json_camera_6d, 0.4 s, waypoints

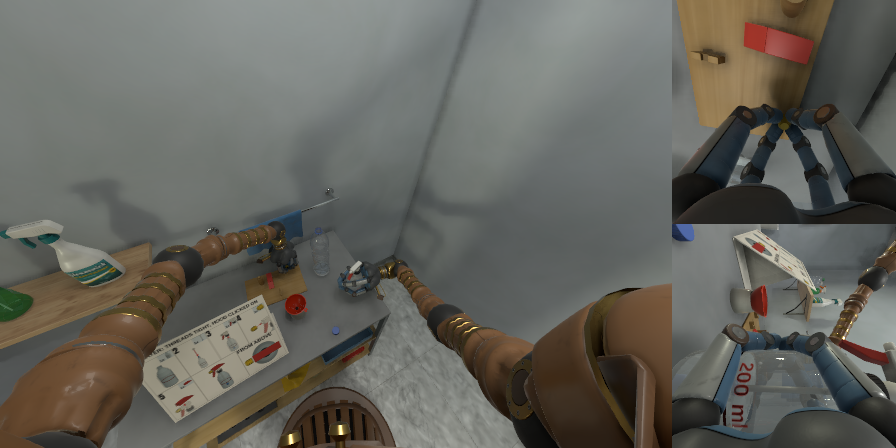R 21 256 984, -97 18 -18, -17 -98 -6, 4, tips 0 -18 174, 5 -4 173, -5 5 173, -19 2 171. L -252 218 1149, 1 68 74, -99 -12 12, 13, tips 0 17 178, 16 0 179, 0 -15 179, -16 0 178. Base. Camera 1038, 0 -68 -74
{"right": {"position": [0.021, 0.256, 0.984], "rotation": [0.189, 0.024, -0.982, -0.172, -0.983, -0.058], "gripper": 0.004, "thumb": [0.000, -0.018, 0.174], "index": [0.005, -0.004, 0.173], "middle": [-0.005, 0.005, 0.173], "ring": [-0.019, 0.002, 0.171]}, "left": {"position": [-0.252, 0.218, 1.149], "rotation": [-0.170, 0.727, -0.666, -0.985, -0.121, 0.119], "gripper": 0.013, "thumb": [0.000, 0.017, 0.178], "index": [0.016, 0.000, 0.179], "middle": [0.000, -0.015, 0.179], "ring": [-0.016, 0.000, 0.178]}, "base": [0.000, 0.000, 0.000]}

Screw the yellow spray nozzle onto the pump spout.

{"right": {"position": [0.031, 0.214, 0.982], "rotation": [0.079, 0.032, -0.996, -0.103, -0.994, -0.040], "gripper": 0.000, "thumb": [0.000, -0.008, 0.168], "index": [-0.013, 0.000, 0.161], "middle": [0.000, -0.013, 0.160], "ring": [-0.009, 0.000, 0.166]}, "left": {"position": [-0.232, 0.199, 1.099], "rotation": [0.294, 0.696, -0.655, -0.939, 0.339, -0.062], "gripper": 0.000, "thumb": [0.000, 0.005, 0.172], "index": [-0.002, 0.000, 0.169], "middle": [0.000, 0.002, 0.169], "ring": [0.000, 0.001, 0.169]}, "base": [0.000, 0.000, 0.000]}
